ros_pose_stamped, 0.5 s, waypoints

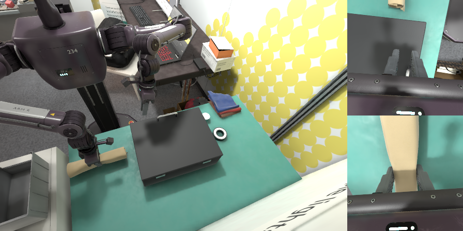R 468 -9 70, 0 0 -100, 100 0 0, 40. L 384 246 232, 23 -24 -94, -97 1 -24, 23. Base. Camera 846 170 848, -52 25 -82, 37 93 6
right_pose: {position: {x: 0.4679, y: -0.0086, z: 0.0704}, orientation: {x: 0.707, y: 0.707, z: 0.000, w: 0.002}}
right_gripper: {position: 0.0403}
left_pose: {position: {x: 0.3835, y: 0.2457, z: 0.2317}, orientation: {x: -0.683, y: 0.710, z: -0.170, w: 0.001}}
left_gripper: {position: 0.0227}
base: {forward: 0.0000, left: 0.0000, turn_left: 0.000}

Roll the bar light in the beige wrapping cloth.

right_pose: {position: {x: 0.4430, y: -0.0087, z: 0.0591}, orientation: {x: 0.710, y: 0.704, z: -0.002, w: -0.001}}
right_gripper: {position: 0.0303}
left_pose: {position: {x: 0.3825, y: 0.2450, z: 0.2314}, orientation: {x: -0.683, y: 0.710, z: -0.170, w: 0.001}}
base: {forward: -0.0005, left: -0.0008, turn_left: -0.001}
